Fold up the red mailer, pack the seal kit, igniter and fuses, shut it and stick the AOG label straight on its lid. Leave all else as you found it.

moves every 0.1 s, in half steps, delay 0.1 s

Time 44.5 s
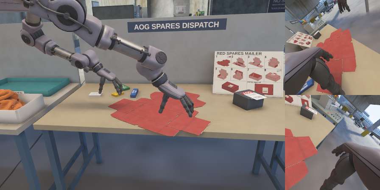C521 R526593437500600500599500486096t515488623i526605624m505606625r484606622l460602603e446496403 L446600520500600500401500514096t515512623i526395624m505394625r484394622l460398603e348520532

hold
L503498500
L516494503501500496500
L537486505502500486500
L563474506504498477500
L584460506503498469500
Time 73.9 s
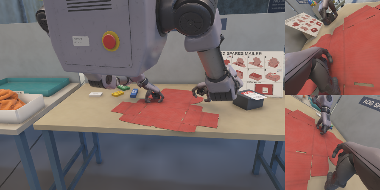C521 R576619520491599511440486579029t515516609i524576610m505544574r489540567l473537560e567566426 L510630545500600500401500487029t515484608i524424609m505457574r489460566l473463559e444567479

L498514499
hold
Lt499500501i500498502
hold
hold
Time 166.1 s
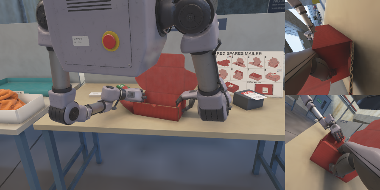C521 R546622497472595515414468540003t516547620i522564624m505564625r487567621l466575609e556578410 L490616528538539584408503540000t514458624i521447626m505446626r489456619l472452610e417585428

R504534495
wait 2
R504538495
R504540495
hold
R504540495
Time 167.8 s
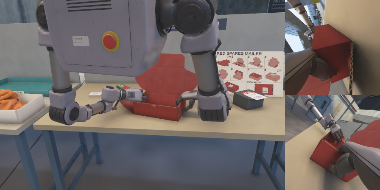C521 R546622497472595516414468540004t517546620i522565625m505565625r487567621l466577609e555578410 L490616528538539584408503540000t514459624i521447625m505447625r490457619l472452610e418585428

Rt501510497i499487497
R505538494498504506500 Lm500512492
Li499510496
hold
R502534494497504503500
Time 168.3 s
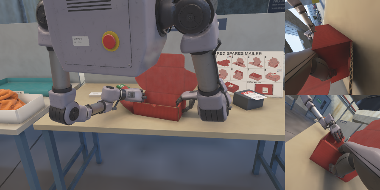C521 R546622497471594516415467540004t516545620i522565625m505564625r487567621l466576609e555578410 L490616528537539584408503539000t514459624i521446626m505446625r490457619l472452610e418585428

R493522502491502492500 L500506497
R484512510486500480500 L500502497t503487496i499507498m500509495r500499501
R484510510489500485500i499489497m500494498l500497501 Lt501495498i500502499m500503498
R488510508 Lt499500500i500500499m500499500r500499500
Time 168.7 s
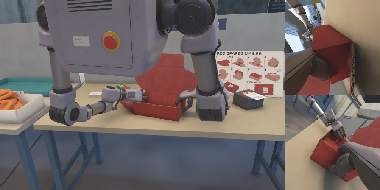C521 R545622498481598511412479541004t516544621i522563625m505564625r487566621l466574609e554578411 L491616527538539584408503540000t515459624i521446626m505447625r490457619l472452610e418585428

Rr500498500l500498500 Lt500501500i500500499l500499500
R497512497i499491497l500499500 Li500499500m500499500r500499500l500498500
Lt500501500m500499500r500498500
Lt500502500i500497500m500497500r500496500l499496500
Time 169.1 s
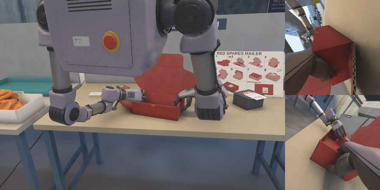C521 R544622499481598510412479542004t516544621i522562625m505564625r488566622l467572609e553578413 L490616528538538584408503540002t514461625i521444626m505445625r489456619l471450610e418585428

Lt500507500i501494500m500494500r499490501l498492500
Lt500510500i501491500m500491500r499484502l497488501
Lt500510500i501491500m500490500r499488501l497487500
Lm500494500r499487501l498492500
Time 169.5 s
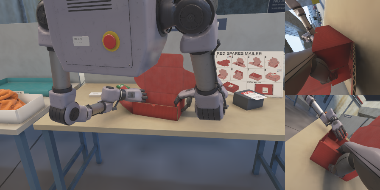C521 R544622499481598510412479542004t516544621i522562625m505564625r488566622l467572609e553578413 L490616528538538584408503540020t514470625i522436626m505436625r488441621l469438610e418585428

Lt501503500m500497500l499495499
Ll499496500
hold
hold
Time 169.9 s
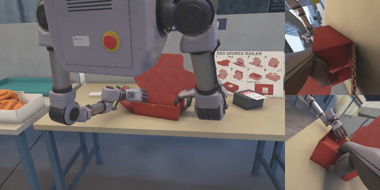C521 R544622499481598510412479542004t516544621i522562625m505564625r488566622l467572609e553578413 L491616528538538584408503540025t515473625i522433626m505433625r487433621l468433610e418585428

hold
L497498497497500500500r500499500
Rt502513494m500495498r500498499l500499500 L489474491488500505500t500504500i500496500m500496500r500496500l499496500
L482450487475498511500t500501500i500499500m500499500r500499500l500500499
L482444487467498514500t500503500i500497500m500497500r500497500l499497500
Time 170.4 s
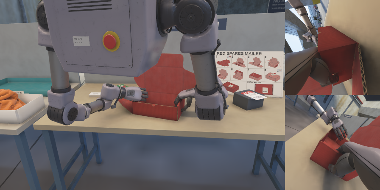C521 R544622499481598510412479542004t516544621i522563625m505564625r488566621l467572609e553578413 L490612526537544582408503540029t515475625i522431626m505431625r487431621l467430610e416584428

L488452490466498516500t500505500i500495500m500495500r500495500l499495500
L494458492464498517500t500508500i501492500m500492500r499492500l498492500
L497462495463500516500
L497466497464500514500
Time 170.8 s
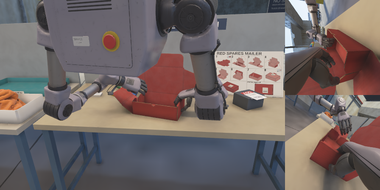C521 R544622499481598510412479542004t516544621i522563625m505564625r488566621l467572609e553578413 L487603524529566569407502538041t515481625i523425626m505425625r487425621l466424610e409583436

L496468499464500514500
L497472500464500514500
L495472503464502511500
L489474507464502506500
